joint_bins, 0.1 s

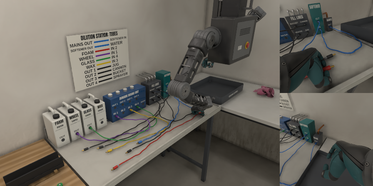R joints 4 111 -49 137 65 -11 55, 303 -305 255, -22 41 -89, 98 10 -20, 11, tips 17 29 106, 18 65 108, 7 43 74, -10 40 66. L joints 1 46 -93 109 -51 -52 126, 131 64 -5, -1 -40 -92, -100 4 0, 9, tips 18 -30 105, 18 -64 107, 6 -43 75, -10 -40 66. Torso joints 547. Base. Camera -599 1339 789, 68 -62 -39, -68 -73 -3

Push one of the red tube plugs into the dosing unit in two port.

128 128 128 128 128 128 128 29 128 128 128 128 128 128 128 128 128 128 128 128 128 128 128 128 128 128 128 9 128 128 128 128 128 128 128 128 128 128 128 128 128 128 128 128
